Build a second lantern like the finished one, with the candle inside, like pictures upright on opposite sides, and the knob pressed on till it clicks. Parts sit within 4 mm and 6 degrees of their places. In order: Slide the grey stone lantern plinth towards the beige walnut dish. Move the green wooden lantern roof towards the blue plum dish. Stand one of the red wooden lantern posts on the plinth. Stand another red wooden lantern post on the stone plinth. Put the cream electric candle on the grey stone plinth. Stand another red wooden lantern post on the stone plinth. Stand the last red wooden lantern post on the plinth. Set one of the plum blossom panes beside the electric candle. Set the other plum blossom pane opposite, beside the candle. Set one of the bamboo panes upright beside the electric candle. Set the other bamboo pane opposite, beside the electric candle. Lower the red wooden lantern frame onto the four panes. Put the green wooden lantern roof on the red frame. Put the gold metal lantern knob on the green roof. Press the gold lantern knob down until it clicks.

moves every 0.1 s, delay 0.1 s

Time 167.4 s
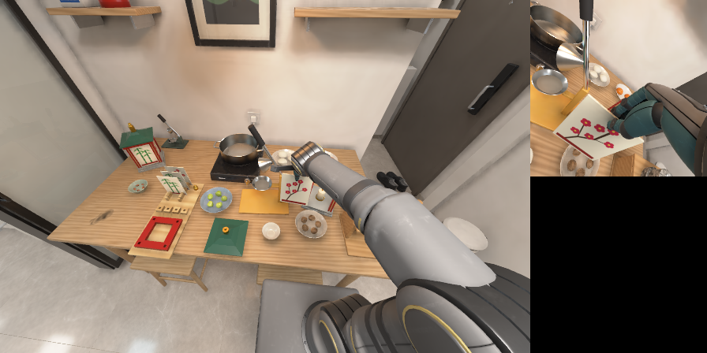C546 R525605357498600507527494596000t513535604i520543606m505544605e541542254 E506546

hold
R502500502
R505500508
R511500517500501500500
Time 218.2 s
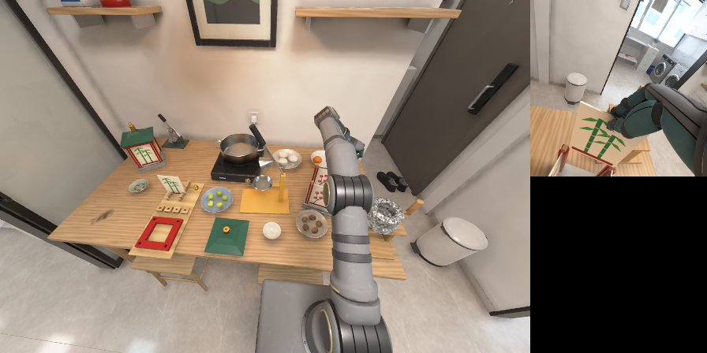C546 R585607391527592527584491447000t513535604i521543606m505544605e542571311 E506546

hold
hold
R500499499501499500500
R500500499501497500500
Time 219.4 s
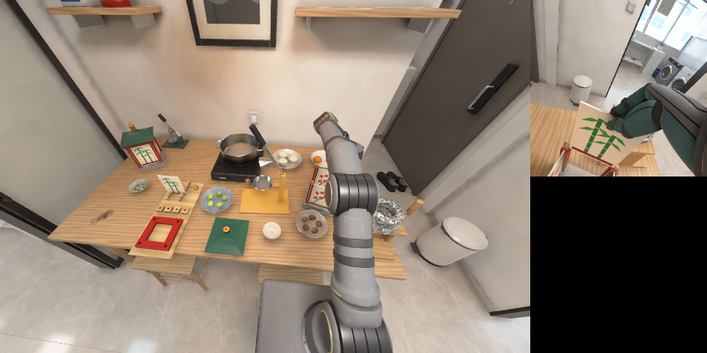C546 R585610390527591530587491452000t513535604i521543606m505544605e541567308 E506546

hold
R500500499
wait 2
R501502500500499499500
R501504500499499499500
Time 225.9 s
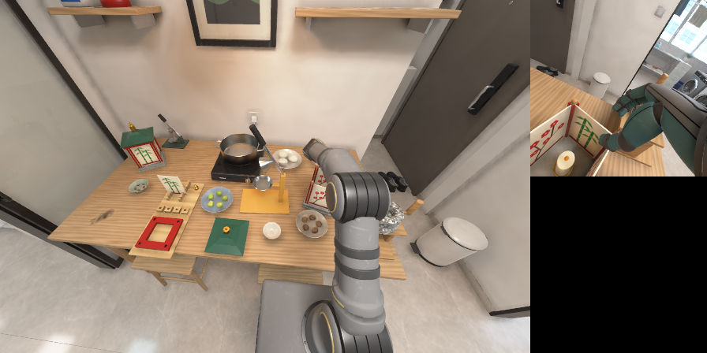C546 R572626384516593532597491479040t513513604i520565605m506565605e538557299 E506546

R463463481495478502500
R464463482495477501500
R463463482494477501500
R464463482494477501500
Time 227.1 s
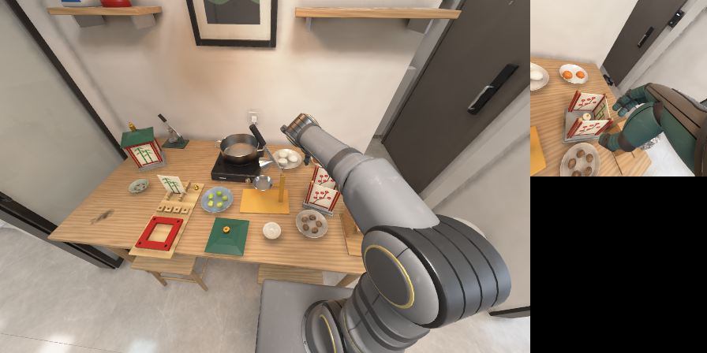C546 R539594367495598521588494547040t513513604i520565605m506565605e538543267 E506546

hold
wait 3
R502500501
hold
hold
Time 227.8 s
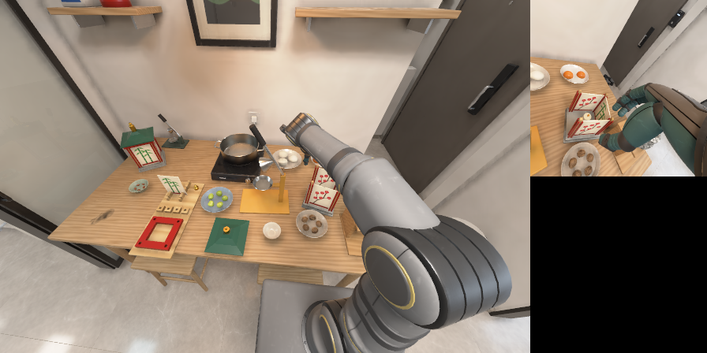C546 R538594367495598521588494547040t513513604i520565605m506565605e538543267 E506546

R501500501
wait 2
B500502500
B499508500
R500500500 B498518500
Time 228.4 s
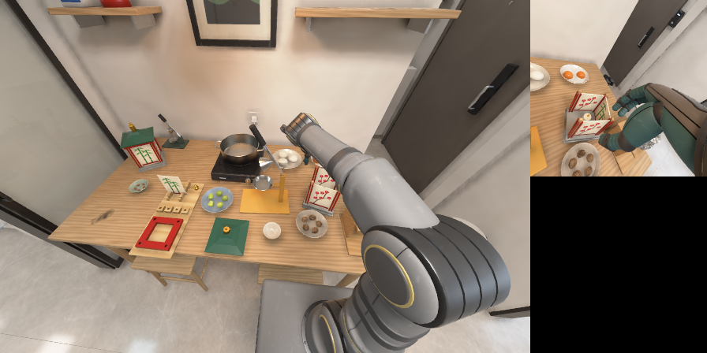C546 R538594368495598521588495547040t513513604i520565605m506565605e538543267 E506546

B497528500
B497537500
B496545501
B495553501
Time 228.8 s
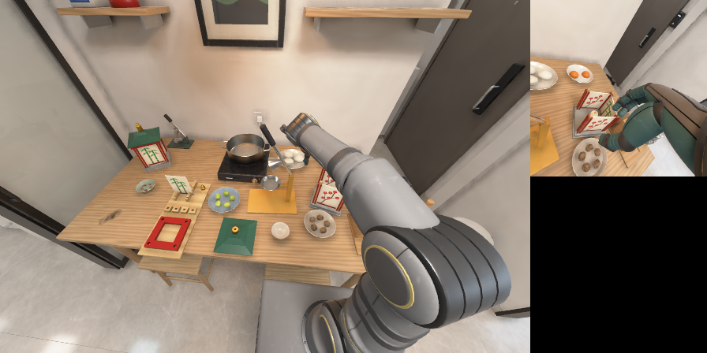C546 R538594368495598521588495547040t513513604i520565605m506565605e540543267 E506546

B494560500
B494566500
B494571500
B493574501
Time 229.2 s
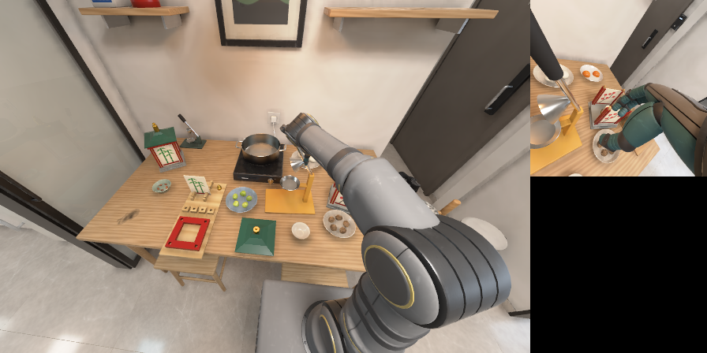C546 R538594368495598521588495547040t513513604i520565605m506565605e541543267 E506546

B493576501
B493576501
B493575500
B493573500
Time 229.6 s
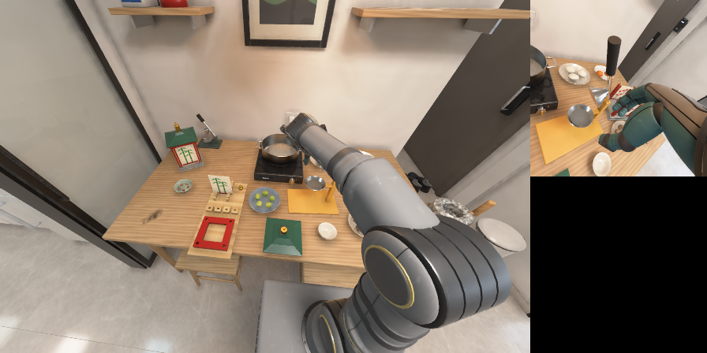C546 R539594368495598521588494547040t513513604i520565605m506565605e542543267 E506546

B493570500
B494565501
B495559501
B496553500
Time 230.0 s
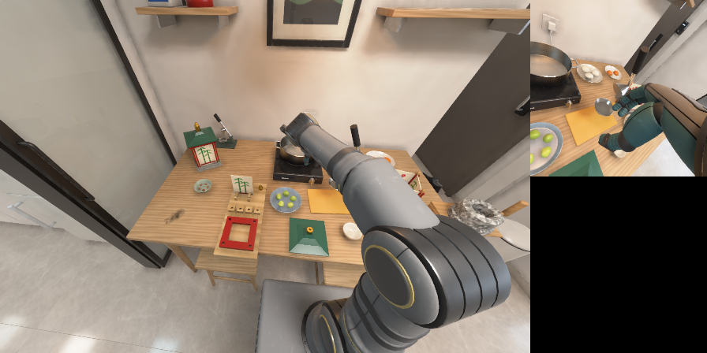C546 R539594368495598521588494547040t513513604i520565605m506565605e542543267 E506546

B496545500
B496536500
B497527500
B498518500
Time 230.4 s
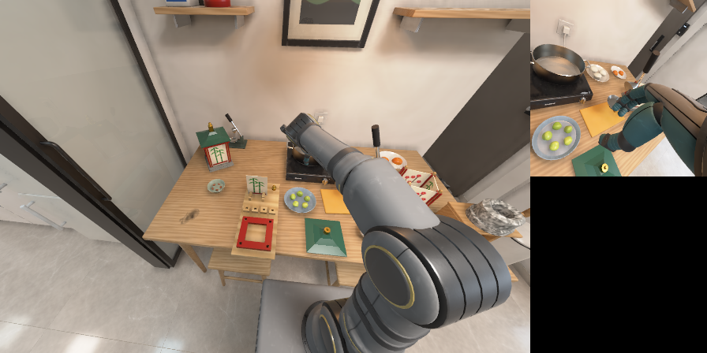C546 R539594367495598521588494547040t513513604i520565605m506565605e540543267 E506546

hold
hold
hold
hold
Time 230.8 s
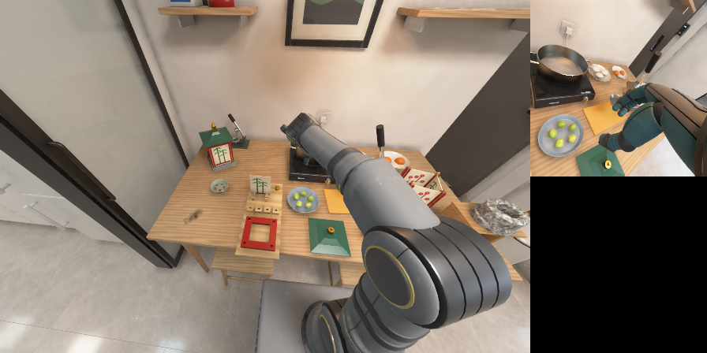C546 R539594367495598521588494547040t513513604i520565605m506565605e538543267 E506546

hold
hold
hold
R497504504499498500500t500503500i500498500m500497500
R492509508497495499500t500509500i500492500m500495500
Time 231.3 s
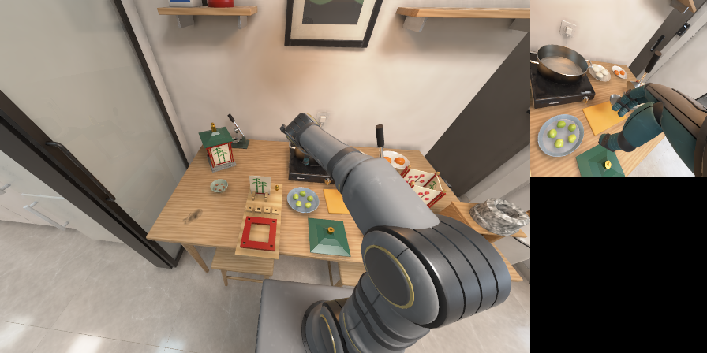C546 R538594368495598521588494547040t513513604i520565605m506565605e538543267 E506546

R482519515494489497500t500505500i500491500m500495500
R475527521492485496500t500504500i500496500m500495500
R469533526491482495500t500503500i500496500m500495500
R467535528491481494500m500496500
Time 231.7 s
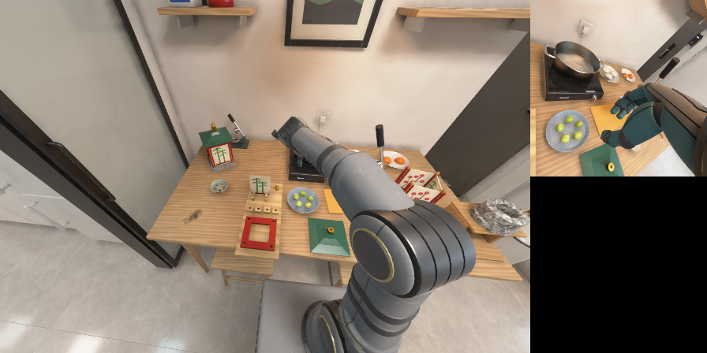C546 R532601373496599513581495559027t513519604i520558605m506559605e537544273 E506546

R466535528491480493500t500503500
R466535527492480493500t500504499m500497499
R466535527492480493500t501516496i499493498m499492497
R466535527493480492500t500501500i500499500m500499500
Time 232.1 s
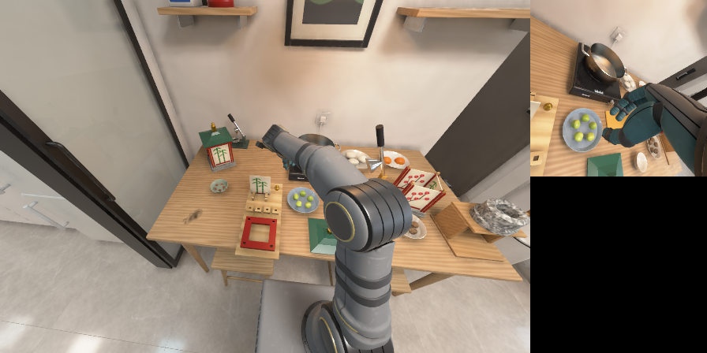C546 R520613382503600502564497576019t513523604i520555605m506555605e533549286 E506546

R466536527493480492500t500509498i499495499m500496499
R466536527494481491500t499493502i501504501m500504502
R466536527494481491500
R465535527495480491500
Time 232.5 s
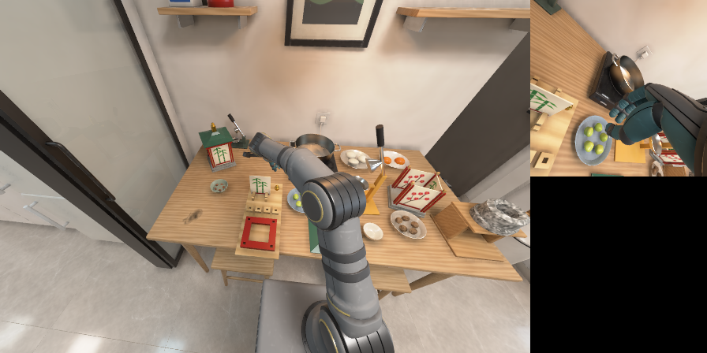C546 R508626391514599495544498590012t513528603i520553605m505553605e527559299 E506546

R465535526496480490500
R467535525497480490500
R470533522498483491500
R475529519498485493500
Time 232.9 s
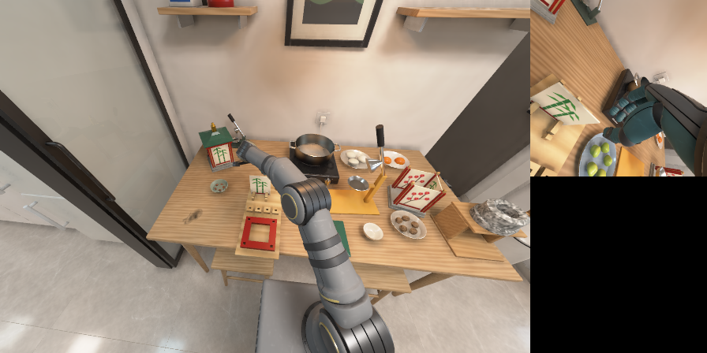C546 R496639400528596494521500598019t513523604i520555605m505555605e520573309 E506546

R484523513499490495500
R492518507
R498510502
hold
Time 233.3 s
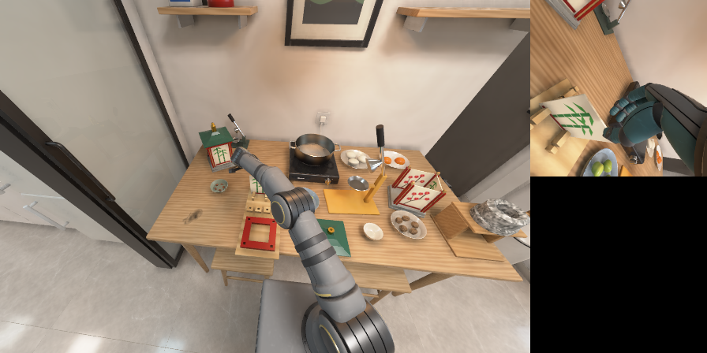C546 R491647404534594496510500599020t513523604i520555605m505555606e515586313 E506546

hold
hold
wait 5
R502507500
R503515500500499500500
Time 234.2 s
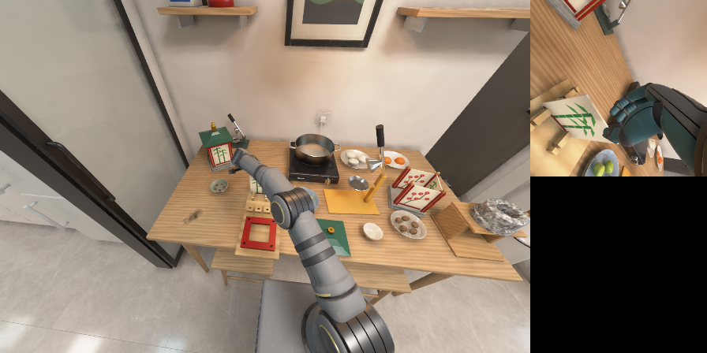C546 R490647404534594496510500599020t513523604i520555605m505555606e514587314 E506546

R503520500
R502518500
R501511500
hold
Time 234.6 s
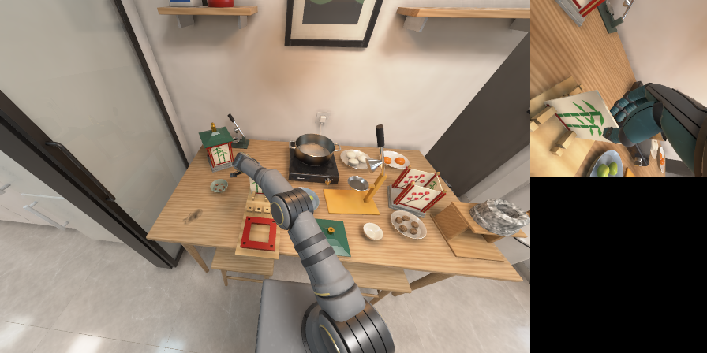C546 R491653404534594497509500600020t513523604i520555605m505555606e514588314 E506546

hold
hold
Rt500503500i500498500m500497500
Rt500505500i500496500m500495500
Rt500505500i500496500m500494500
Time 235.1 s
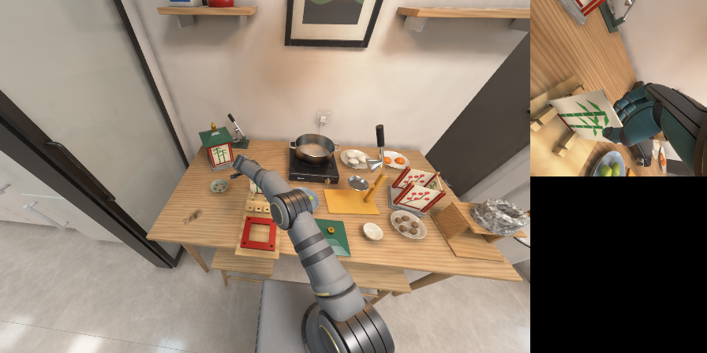C546 R491655404534594497509500600017t513524604i520555605m505554606e514589314 E506546

Rt500505500i500496500m500494500
Rt500504500i500496500m500494500
Rt500504500i500495500m500494499
Rt500504500i500495500m500494499
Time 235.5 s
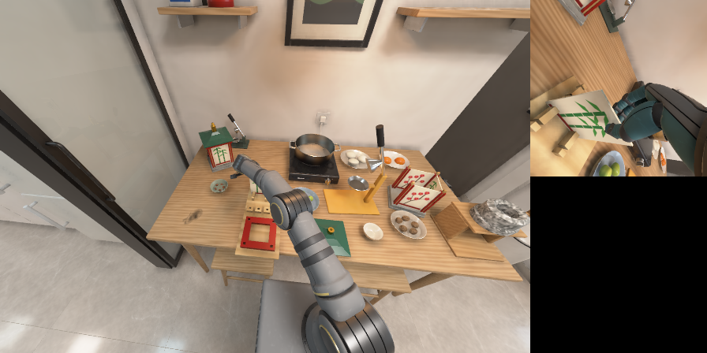C546 R491655404534594497509500600005t513530604i520550605m505547606e514589314 E506546

Rt500504500i500495500m500496500
Rt500499500i500495500m501500500
Rt501509497i499497499m500496498
R501500500t503527487i497489494m499487492
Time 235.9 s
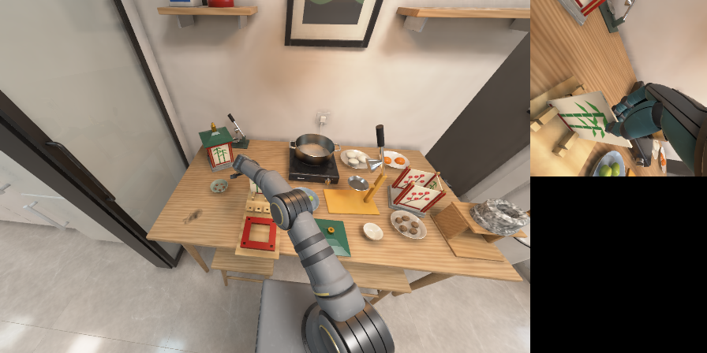C546 R491654404534594497509500600001t513531605i521544606m506544606e514589314 E506546

Rt506540474i495483490m497481487
R501499500t507541470i494480488m498479484
R501494500m498478484
R501489500
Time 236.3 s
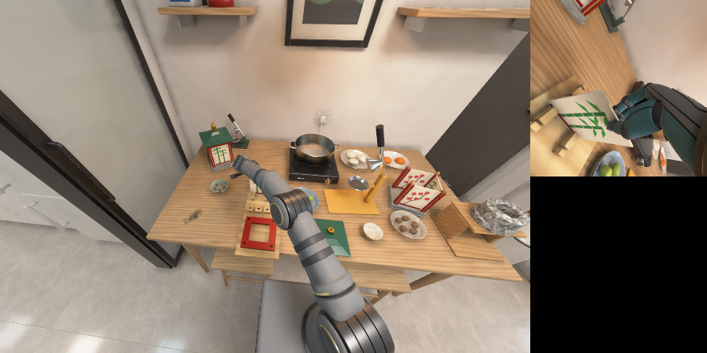C546 R491655404534594497509500600000t513534604i520544605m505543605e514589314 E506546

R501482500
R501479499
R501480499
R501485499
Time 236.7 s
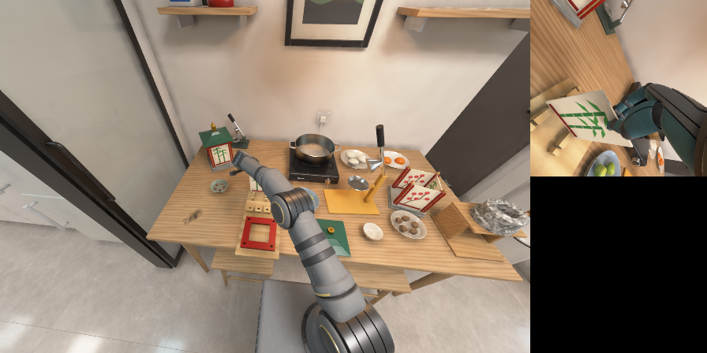C546 R491649405534594497509500600000t513535604i520544605m505543605e514587314 E506546

R501491500
hold
hold
hold
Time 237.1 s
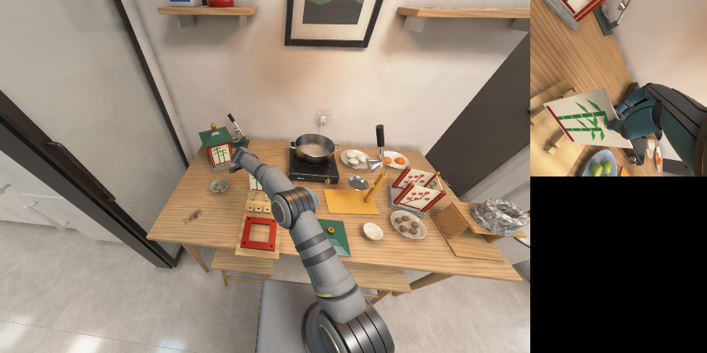C546 R491646405534594497509500600000t513535604i520544605m505543605e515585313 E506546

R503494496500499500500
R507486492500497500500
R513473484500494500500
R519462478500492500500
R522454473500490500500
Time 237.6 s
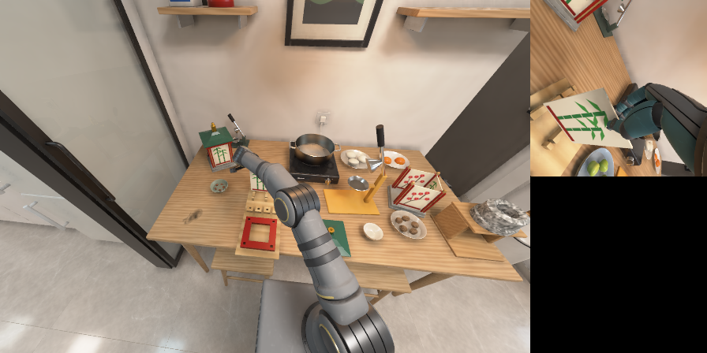C546 R493642402534594498506500600000t513535604i520544605m505543605e517579311 E506546

R523450470500489500500e531448466
R524450469500488500500
R526451468500488500500
R528454466500487500500
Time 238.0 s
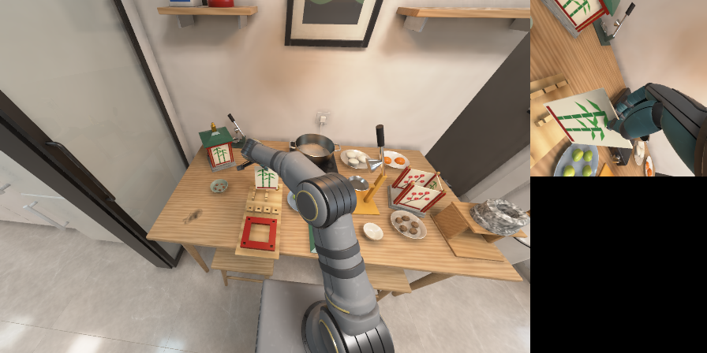C546 R500626393534594503493499600000t513535604i520544605m505543605e527560300 E506546

R530457463500486500500
R532463460500484500500
R535469457499483500500
R537478455499482500500
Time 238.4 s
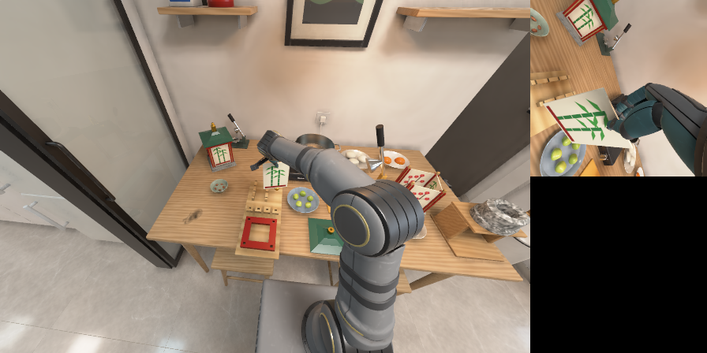C546 R510611380533594510476498597000t513535604i520544605m505543605e536547282 E506546

R538486453499481500500
R535492457500482501500t506539471
R531496463500485501500
R522498474500489501500
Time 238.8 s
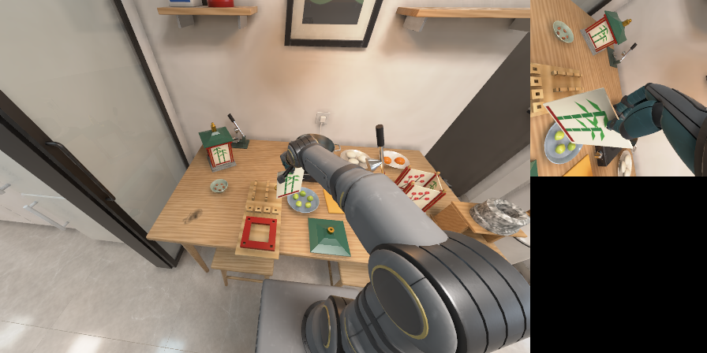C546 R523605364530594517455499589000t513535604i520544605m505543605e538542260 E506546

R515500483500492500500
R508499492
R504499497
hold
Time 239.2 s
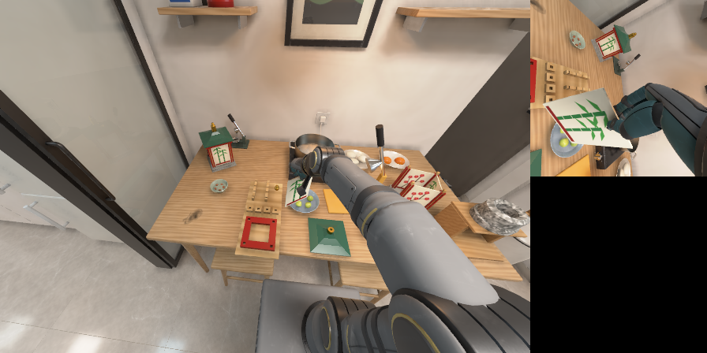C546 R529604357528594521445497584000t513535604i520544605m505543605e538543251 E506546

hold
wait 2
R501501501
hold
hold
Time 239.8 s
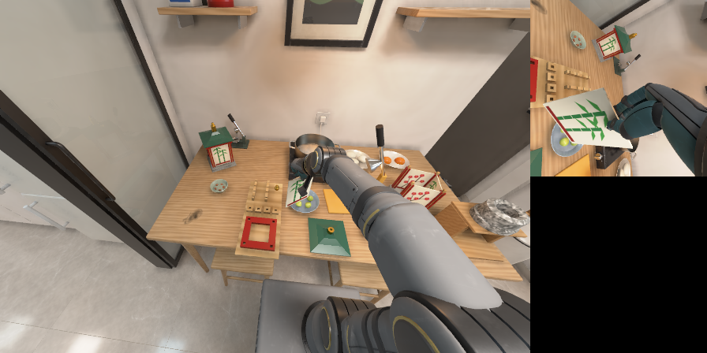C546 R529604357528594520445498584000t513535604i520544605m505543605e538543251 E506546

Rt505539472m497478484
hold
hold
B500498500
B501492500
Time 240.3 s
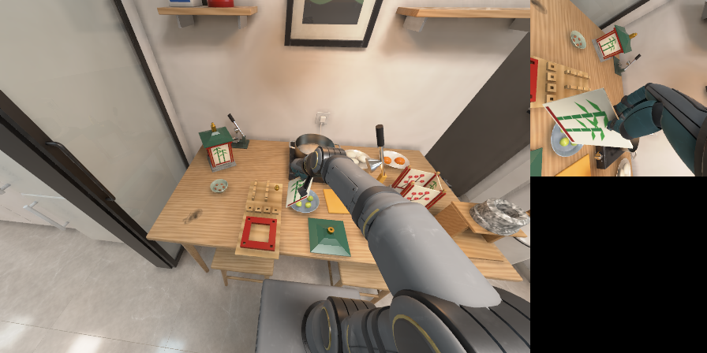C546 R529605357528594520445498584000t513535604i520544605m505543605e538543251 E506546

B502482500
B503472500
B503462500
B504454500
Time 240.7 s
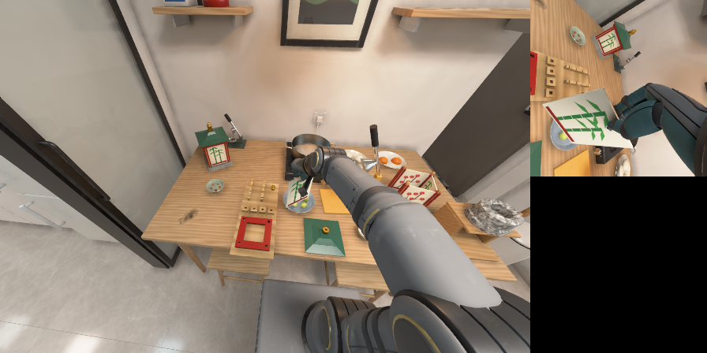C546 R529605357528594520445498584000t513535604i520544605m505543605e537543251 E506546

B505446500
B506440500
B506434500
B506430500
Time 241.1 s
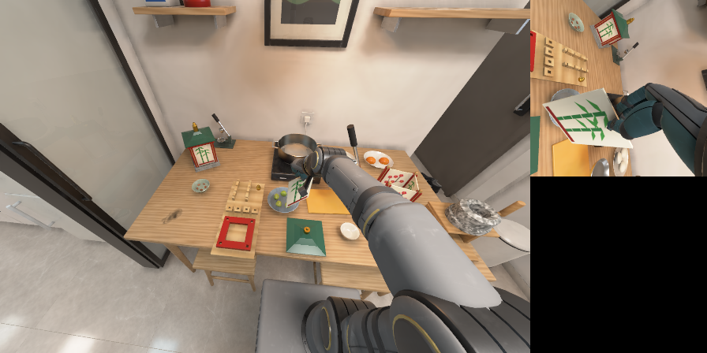C546 R529605357528594520445498584000t513535604i520544605m505543605e535543251 E506546

B506426500
B507424500
B507424500
B507425499
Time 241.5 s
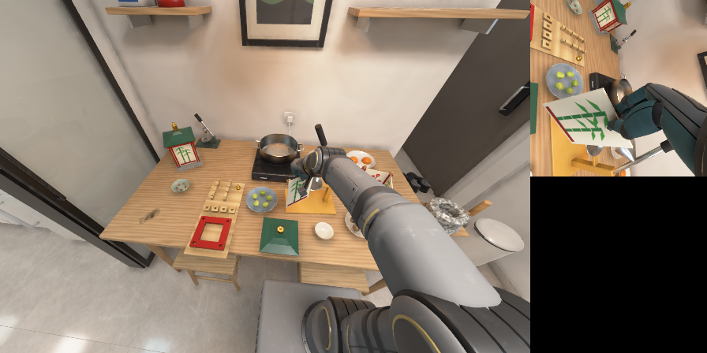C546 R529605357528594520445498584000t513535604i520544605m505543605e534543251 E506546

B506427499
B506431500
B506436500
Ri495481489m497477483 B506442500
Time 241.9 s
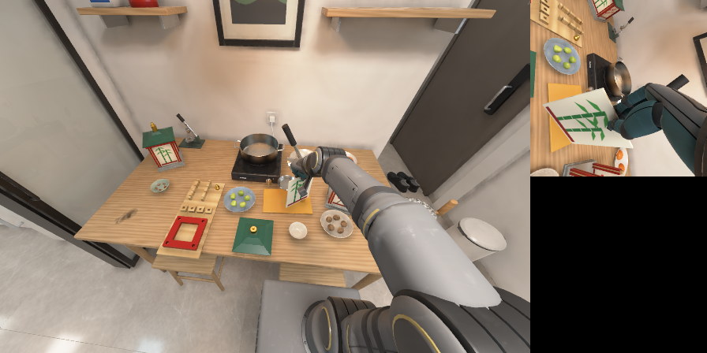C546 R529605357528594520445498584000t513535604i520544605m505543605e534543251 E506546

B505448500
B504456500
B503465500
B502475500
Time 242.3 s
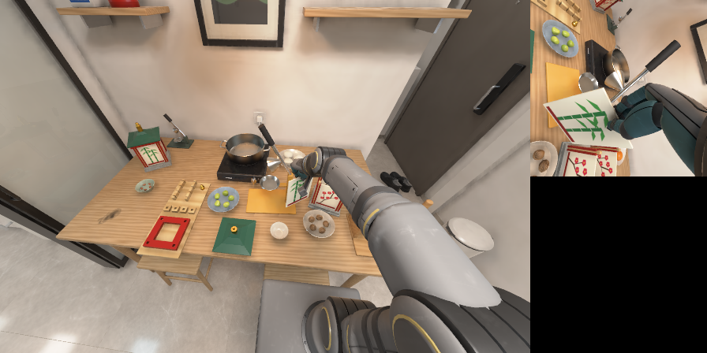C546 R529605357528594520445498584000t513535604i520544605m505543605e536543251 E506546

B501485500
hold
hold
hold
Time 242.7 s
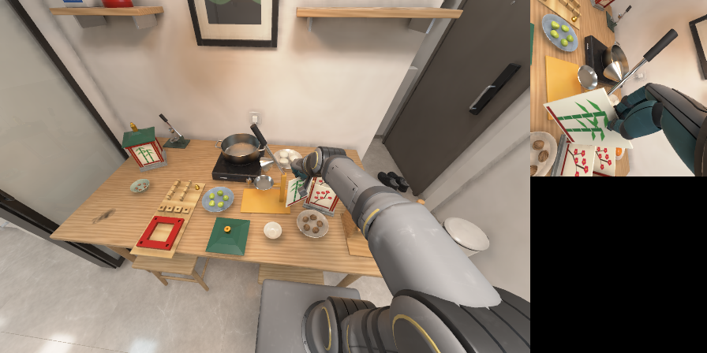C546 R529605357528594520445498584000t513535604i520544605m505543605e538543251 E506546

hold
hold
R503498508500497500500
R506496517500494500500
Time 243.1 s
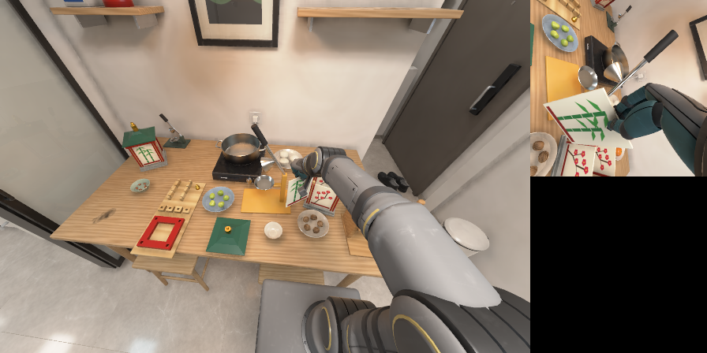C546 R529605357528594520445498584000t513535604i520544605m505543605e538543251 E506546

R511492533500488500500
R515490546500484501500
R520489556500480501500
R525491559501478501500
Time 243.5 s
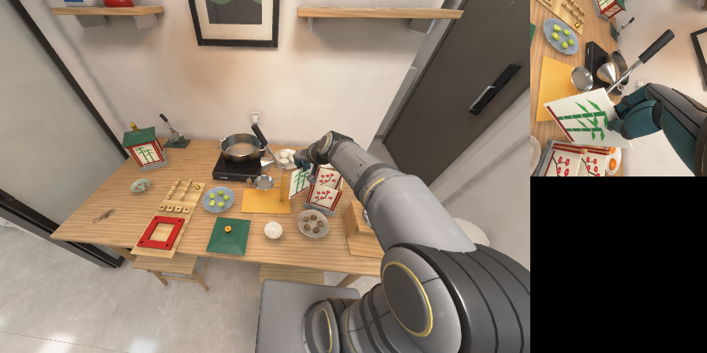C546 R532602368524594524434498575000t513535604i520544605m505543605e540542260 E506546

R532495556501477501500
R538500552501477501500
R544505548501478501500
R547509544501478501500
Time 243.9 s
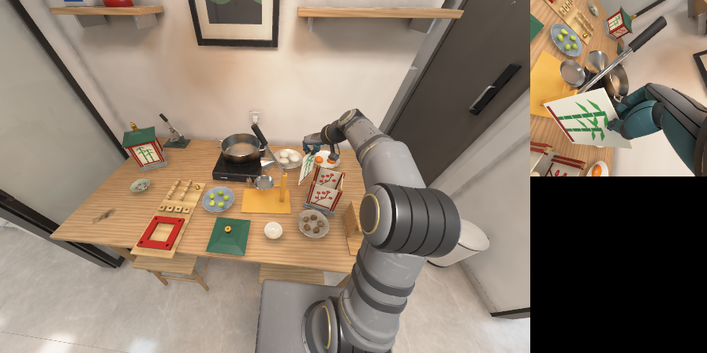C546 R543601388516594529416497554000t513535604i520544605m505543605e544548283 E506546

R545511537501481501500
R538511529501484501500t505538473
R526511519501490500500
R514511510501495500500
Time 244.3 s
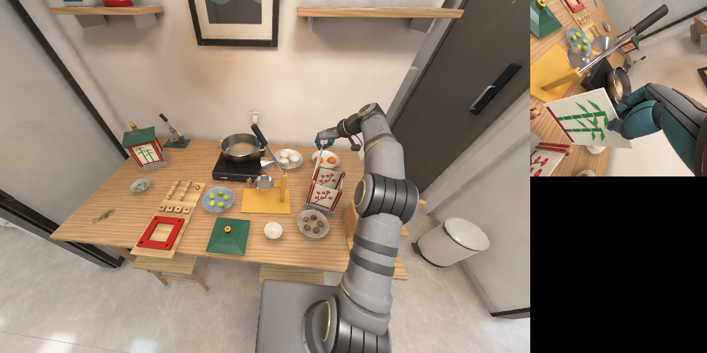C546 R557605400507595532406496533000t513535604i520544605m505543605e555564303 E506546

R505507504
R501503501
hold
hold
hold
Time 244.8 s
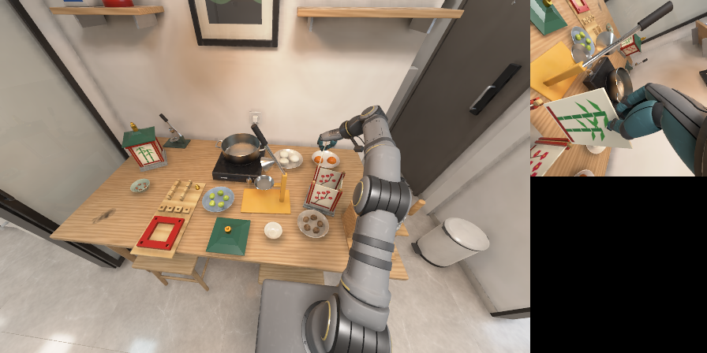C546 R559607402507594533405496531000t513535604i520544605m505543605e558570308 E506546

hold
R499499499
hold
hold
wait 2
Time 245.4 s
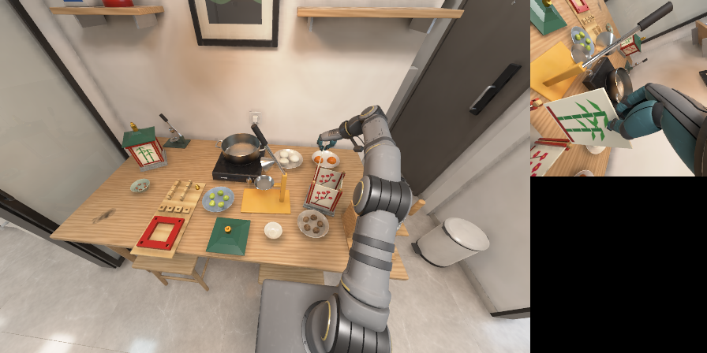C546 R559607402507594533405496531000t513535604i520544605m505543605e557569307 E506546

R501502500500499500500
R501505500500498500500
R502510500
R501512500
R501514500
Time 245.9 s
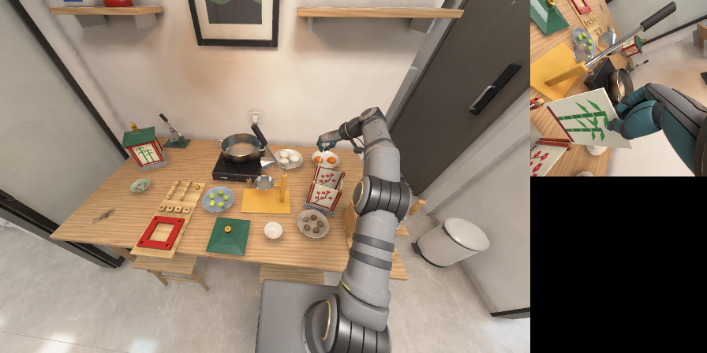C546 R559610402506594533405496529000t513535604i520544605m505543605e558570308 E506546

R500512500
R500508500
hold
hold
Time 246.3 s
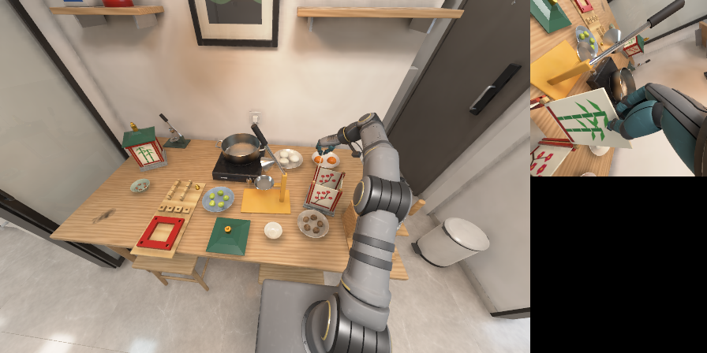C546 R559614402506594533405496529000t513535604i520544605m505543605e558570308 E506546

hold
R501507500
R501515500
R501527500499501500500t504538474i495482490m497477482
R500534500
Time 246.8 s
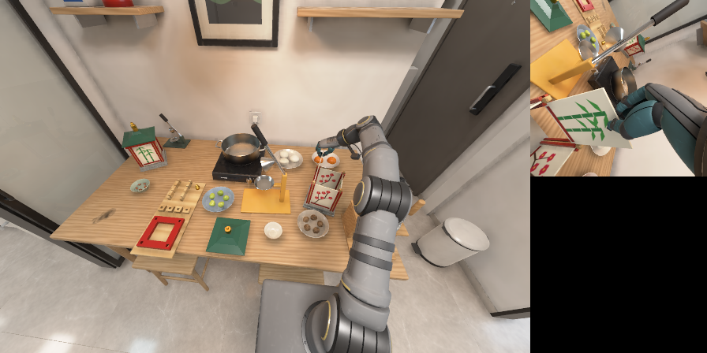C546 R559617402506594533405496530000t513535604i520544605m505543605e558570308 E506546

R500541500
R500545500
R500547500
R500546499i495483491
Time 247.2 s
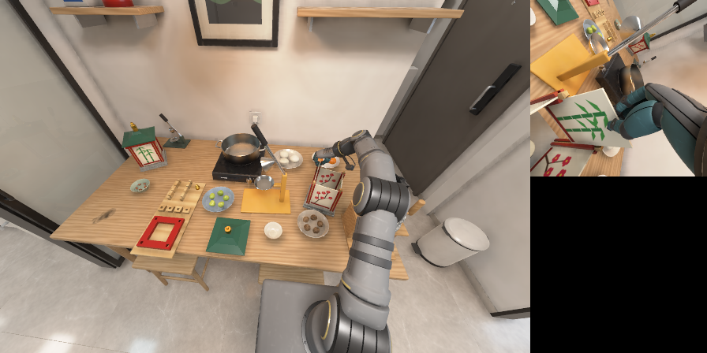C546 R559631402506595532405496530000t513535604i521544605m505543605e559572309 E506546

R500543499
R501537499
R501528500i495481490
R501519500
